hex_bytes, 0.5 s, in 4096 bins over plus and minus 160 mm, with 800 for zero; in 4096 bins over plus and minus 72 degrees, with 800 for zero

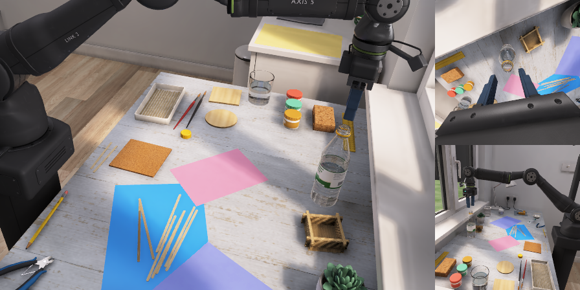R 307 430 733, 0 100 0, -34 0 -94, 48. Camera 693, 4 60 80, 100 -7 0

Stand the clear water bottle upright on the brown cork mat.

7F68059BA80780D7FF8FF
